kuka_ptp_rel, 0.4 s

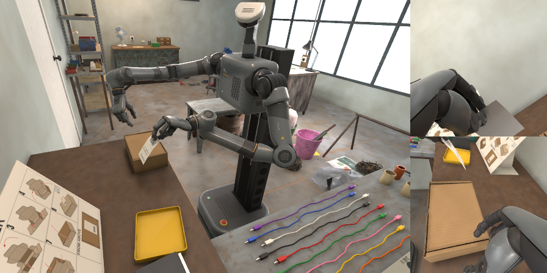R joints 60 46 -46 78 95 -83 -12, 613 -138 141, -42 -2 -91, 51 82 -25, 32, tips 17 13 123, 26 79 125, 6 44 75, -13 40 66. L joints -2 38 -32 127 -47 -51 73, 552 172 198, 77 5 -63, -63 -4 -78, 0, tips 17 -40 122, 24 -53 124, 6 -53 124, -14 -43 56. Torso joints 653. Base. Camera 687 891 614, -38 -78 -49, -91 41 4

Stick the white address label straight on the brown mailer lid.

R: PTP_REL {A1 0.08, A2 0.01, A3 0.02, A4 0.01, A5 0.03, A6 -0.07, A7 0.06}
L: PTP_REL {A1 7.07, A2 -10.71, A3 -11.12, A4 -8.93, A5 -14.16, A6 -5.44, A7 3.90}
SET_torso({t1 -0.9})
